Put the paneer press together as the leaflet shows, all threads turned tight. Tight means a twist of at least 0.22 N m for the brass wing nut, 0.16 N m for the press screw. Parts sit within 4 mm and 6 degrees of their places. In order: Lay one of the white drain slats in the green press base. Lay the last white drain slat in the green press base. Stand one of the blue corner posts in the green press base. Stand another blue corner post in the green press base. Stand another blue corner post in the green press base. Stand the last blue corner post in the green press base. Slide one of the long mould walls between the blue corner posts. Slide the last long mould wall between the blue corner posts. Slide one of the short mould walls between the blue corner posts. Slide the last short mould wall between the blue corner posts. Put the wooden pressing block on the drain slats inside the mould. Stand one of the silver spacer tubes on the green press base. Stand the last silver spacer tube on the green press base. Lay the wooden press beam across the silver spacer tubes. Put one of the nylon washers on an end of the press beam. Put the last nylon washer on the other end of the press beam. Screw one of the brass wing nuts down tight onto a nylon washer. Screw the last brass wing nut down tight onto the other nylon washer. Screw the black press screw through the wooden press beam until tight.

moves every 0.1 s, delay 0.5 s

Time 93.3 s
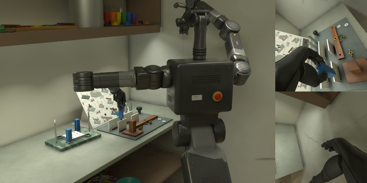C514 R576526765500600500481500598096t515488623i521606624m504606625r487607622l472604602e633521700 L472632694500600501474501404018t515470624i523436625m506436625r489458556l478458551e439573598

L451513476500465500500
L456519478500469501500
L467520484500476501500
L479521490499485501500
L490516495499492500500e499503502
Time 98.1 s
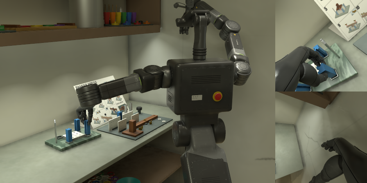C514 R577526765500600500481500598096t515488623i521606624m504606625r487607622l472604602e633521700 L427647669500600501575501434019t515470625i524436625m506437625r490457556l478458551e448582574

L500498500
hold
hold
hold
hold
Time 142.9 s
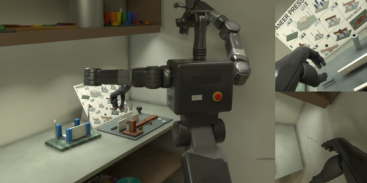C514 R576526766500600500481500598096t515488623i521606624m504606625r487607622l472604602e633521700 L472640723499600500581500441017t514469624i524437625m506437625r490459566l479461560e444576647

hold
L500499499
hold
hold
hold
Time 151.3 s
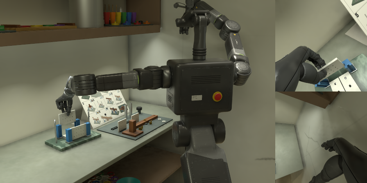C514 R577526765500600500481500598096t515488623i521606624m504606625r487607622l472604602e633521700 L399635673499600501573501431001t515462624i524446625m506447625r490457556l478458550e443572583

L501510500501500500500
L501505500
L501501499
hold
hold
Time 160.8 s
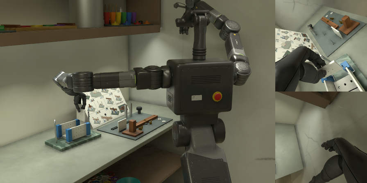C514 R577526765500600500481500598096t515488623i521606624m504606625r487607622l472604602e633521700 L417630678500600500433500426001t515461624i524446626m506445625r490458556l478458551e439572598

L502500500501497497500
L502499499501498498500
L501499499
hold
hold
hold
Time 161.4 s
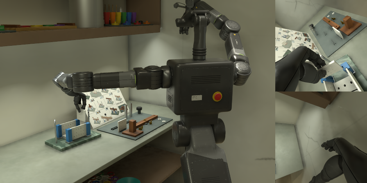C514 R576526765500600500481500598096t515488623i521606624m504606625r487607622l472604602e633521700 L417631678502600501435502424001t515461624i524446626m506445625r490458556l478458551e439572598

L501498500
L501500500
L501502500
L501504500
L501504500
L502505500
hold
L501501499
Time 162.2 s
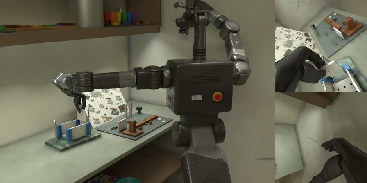C514 R576526765500600500481500598096t515488623i521606624m504606625r487607622l472604602e633521700 L418631678504600502436504423001t515461624i524446626m506445625r490458556l478458551e439572598

L501499499
hold
hold
L501507500
L501516500t503481493i497511495r500499500
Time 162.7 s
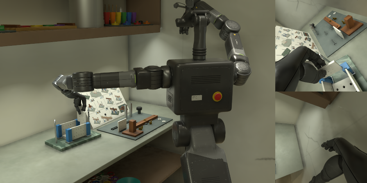C514 R576526765500600500481500598096t515488623i521606624m504606625r487607622l472604602e633521700 L418634678504600502436504423001t515461624i524446626m506445625r490458556l478458551e439572598

L501523499
L500523499
L501522499
L502520500
L501516500
L501511499
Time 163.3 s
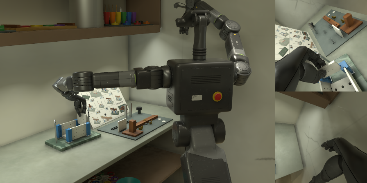C514 R577526765500600500481500598096t515488623i521606624m504606625r487607622l472604602e633521700 L418638678504600502436504423001t515461624i524446625m506445625r490458556l478458551e439572599

hold
hold
L501499499
hold
hold
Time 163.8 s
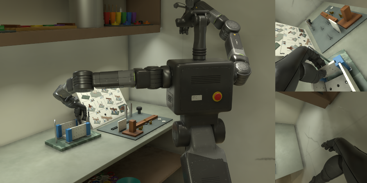C514 R576526765500600500481500598096t515488623i521606624m504606625r487607622l472604602e633521700 L417649678504600502436504423001t515461624i524446625m506445625r490457556l478458551e438573603

Lt501490497i499505498m500505498
L501498500t500501500i500501500m500501500
Li500499500m500499500
Lt500501500i500498500m500498500
Lt500501500i500498500m500497500
Lt500502500i500497500m500497500
Lt500505500i500495500m500495500r500501502l500501503
L502496499t500504500i500495500r500502506
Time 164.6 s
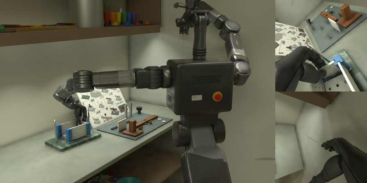C514 R577526765500600500481500598096t515488623i521606624m504606625r487607622l472604602e633521700 L418649678504600502436504423002t515463625i524446626m506445625r490457556l478458551e438573603

L501487499m500498500r500501505l501502506
L502474500r500501503l500501504
L505458501501503500500r500500502l500500502
L511449502501507501500t500501500i500499500m500499500r500500502l500500502
L525451506502518503500l501501503
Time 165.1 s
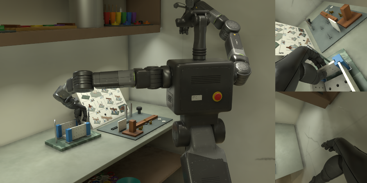C514 R576526765500600500481500598096t515488623i521606624m504606625r487607622l472604602e633521700 L417649678504600502436504423010t515466625i524442626m506440625r490458557l478459551e438573603

L539462509503528504500r500500502
L549478513505535504500r500500502
L550492513505536503500
L551503514506536503500r500501501
L549509512506536502500e498497526
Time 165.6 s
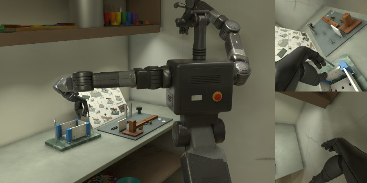C514 R576526765500600500481500598096t515488623i521606624m504606625r487607622l472604602e633521700 L419636679504600503433505426015t515469625i524438626m506438625r490459563l478460557e439572599

Re501498499 L549514512507536501500e500496530
L549518512507536500500e500496534
L549523513507536500500
L547525512506534499500
L543528511506531499500
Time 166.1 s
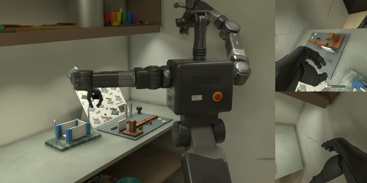C514 R577526765500600500481500598096t515488623i521606624m504606625r487607622l472604602e633521700 L440626686500600509404502471017t515469625i524437626m506437625r490459565l479461560e438571605

L536528509505527498500
L525526505504519498500
L516521503502512499500
L507512501
hold
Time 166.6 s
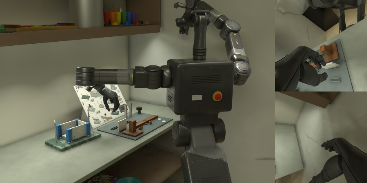C514 R577526765500600500481500598096t515488623i521606624m504606625r487607622l472604602e633521700 L463636694507598519405501531017t515469625i524437626m506437625r490460566l479461560e438570622

hold
L501499499
L502506499e501499504
L503513498
L503517499
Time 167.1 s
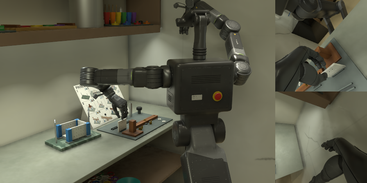C514 R576526765500600500481500598096t515488623i521606624m504606625r487607622l472604602e633520700 L475648697515597521418500558017t515469625i524437626m506437625r490460566l479461560e440574634

L502515499t500496500i500504500m500503500
L501509499t500494500i500506500m500505500
L501504499t500494500i500506500m500505500
L501500499t500494500i500506500m500505500
Lt500495500i500506500m500505500
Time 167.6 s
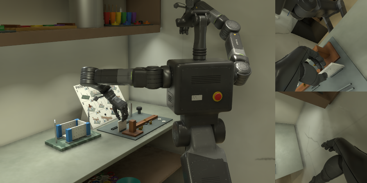C514 R577526766500600500481500598096t515488623i521606624m504606625r487607622l472604602e633521700 L475652697515597521418500557017t515469625i524437626m506437625r490460566l479461560e440574635

Lt500499500i499502500m500505500
Lt501493498i499504498m500502499
Lt502485495i498507497m499504497r500499498l500499498
Lt502478491i498510496m499507495r500500497l501500497
Lt503477491i497511496m499509495l501500497
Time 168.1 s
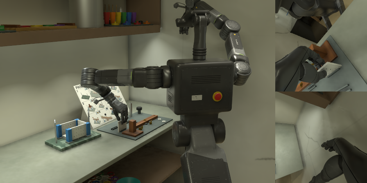C514 R576526765500600500481500598096t515488623i521606624m504606625r487607622l472604602e633521700 L475655697515597521418500557004t515463625i524444626m506444626r490460566l479461560e441575637

Lr500500497l501500497
Lr500500497
Li498512495l500500498
Lr499500497l500500498
hold
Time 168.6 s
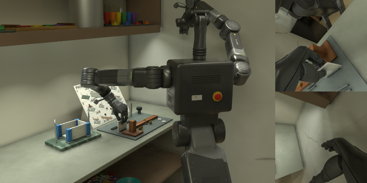C514 R576526765500600500481500598096t515488623i521606624m504606625r487607622l472604602e633521700 L475656697515597521418500557001t515461625i524445626m506445625r491460563l479461557e441575637

L501497499t502479491r500499497l500499498
L500489499
L497479497501499500500
L487469492501493500500r499499499l500499499
L474465484500486500500
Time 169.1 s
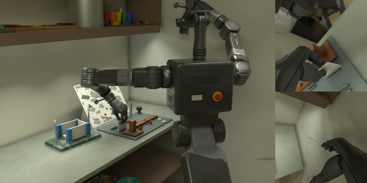C514 R576526765500600500481500598096t515488623i521606624m504606625r487607622l472604602e633521700 L475655697515597521418500557001t515461625i525446626m506445625r490460559l479461554e441575637

L459464476500477500500
L449467471500472500500t503479492r500498499l500499499
L443471468500469500500
L442474468500468500500
L441477467500467500500
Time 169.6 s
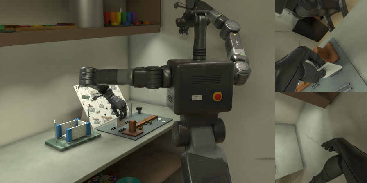C514 R577526766500600500481500598096t515488623i521606624m504606625r487607622l472604602e633521700 L472647696513597522415500553000t514461624i525446626m506444625r490459557l478459552e439574632

L441479467500467500500
Re500500500 L440482467500467500500e509506458
L438485467499466500500e510508464
L439489467499467500500
L440492468499467501500
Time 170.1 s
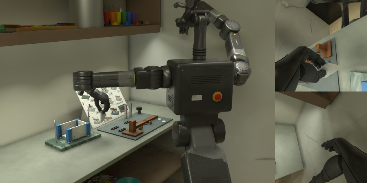C514 R576526765500600500481500598096t515488623i521606624m504606625r487607622l472604602e633521700 L446633680502596526400500506001t514461625i525446626m506445625r490457556l478458551e438572603

L446498471500470501500
L455504476500475501500
L469510484500483501500
L482513491500489501500
L493510496
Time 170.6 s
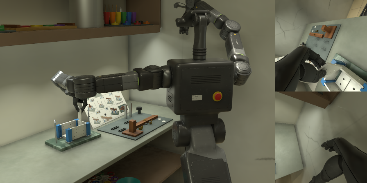C514 R576526765500600500481500598096t515488623i521606624m504606625r487607622l472604602e633521700 L416626662488597523412501452001t514461625i525446626m506445625r490457556l478458551e443574583

hold
hold
hold
hold
hold
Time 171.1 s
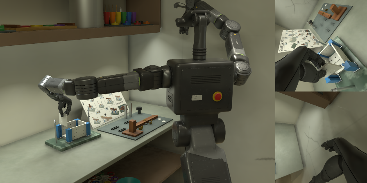C514 R576526765500600500481500598096t515488623i521606624m504606625r487607622l472604602e633521700 L399630652481597518433500426001t514461625i525446626m506445625r490457556l478458551e446574578

L502498501
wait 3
L501500500501498499500
L501501500501496498500
L501501499502495498500
L501500499502495498500
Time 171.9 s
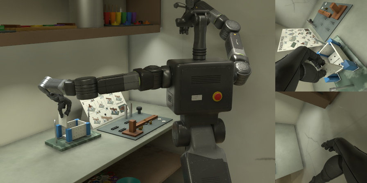C514 R577526765500600500481500598096t515488623i521606624m504606625r487607622l472604602e633521700 L399630652481597517433500426001t514461625i525446626m506445625r490457556l478458551e446574578

hold
L501499501
hold
hold
hold
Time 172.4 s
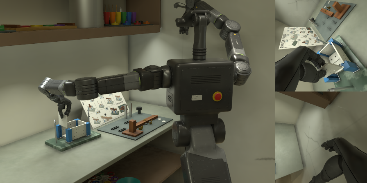C514 R577526765500600500481500598096t515488623i521606624m504606625r487607622l472604602e633521700 L399631652482597518437503423001t514461625i525446626m506445625r490457556l478458551e446575577

L501498500500500499500
L501498500499501499500
L501500500499501499500
L500502500t504479491m500510495
L501505500
L501505500
L501505500
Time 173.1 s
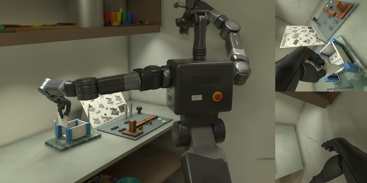C514 R577526765500600500481500598096t515488623i521606624m504606625r487607622l472604602e633521700 L399631652483597519438505421001t514461625i525446626m506445625r490457556l478458551e446575577

hold
hold
hold
L502507500
L502516500
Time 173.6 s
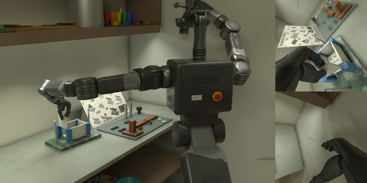C514 R577526765500600500481500598096t515488623i521606624m504606625r487607622l472604602e633521700 L398633652484597518438504422000t515461624i525446626m507445625r490457556l478458551e446575578

L501522500
L500523500
L501523500
L502521500
L501516500
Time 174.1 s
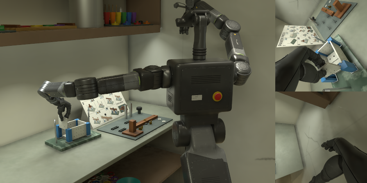C514 R577526765500600500481500598096t515488623i521606624m504606625r487607622l472604602e633521700 L399636652484597518438504422000t515461624i525446626m507445625r490457556l478458551e446575578

L501510500
L501504500500500500500
hold
hold
hold
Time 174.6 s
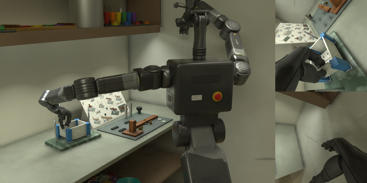C514 R576526765500600500481500598096t515488623i521606624m504606625r487607622l472604602e633521700 L398647652484597518438504422000t515461624i525446626m507445625r490457556l478458551e445576581

Lt502489497i498506498m499505498
L501498500t501500500i500501500m500501500
Lt500501500i500499500m500499500
Lt500501500i500498500m500498500
L502498500t500501499i500498499m500498499
Lt500502500i500497500m500497500
Lt500505500i500494500m500495500r500502504l500501503
